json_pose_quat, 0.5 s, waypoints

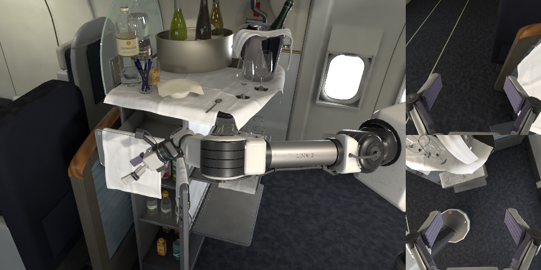R 552 -260 1540, 37 35 -86, 55 -83 -10, 96. L 496 739 1094, 37 74 -56, 85 -52 -12, 96. Camera -371 947 1804, 73 -41 -55, -47 -88 2
{"right": {"position": [0.552, -0.260, 1.540], "rotation": [0.121, -0.928, -0.266, -0.232], "gripper": 0.096}, "left": {"position": [0.496, 0.739, 1.094], "rotation": [0.273, -0.785, -0.406, -0.379], "gripper": 0.096}}

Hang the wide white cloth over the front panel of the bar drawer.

{"right": {"rotation": [0.121, -0.928, -0.266, -0.233]}, "left": {"position": [0.494, 0.740, 1.095], "rotation": [0.278, -0.783, -0.408, -0.379]}}
